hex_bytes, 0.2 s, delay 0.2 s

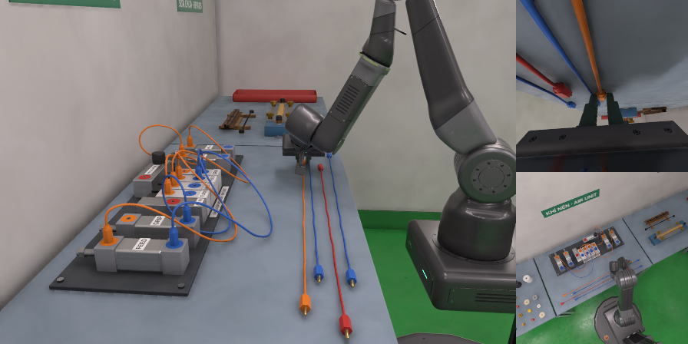R 126 374 1129, 8 64 76, -99 0 11, 14. Base. Camera 1194, 0 34 94, 100 1 0

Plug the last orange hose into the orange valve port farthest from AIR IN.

73183C6BF8098BC850FF6800800800
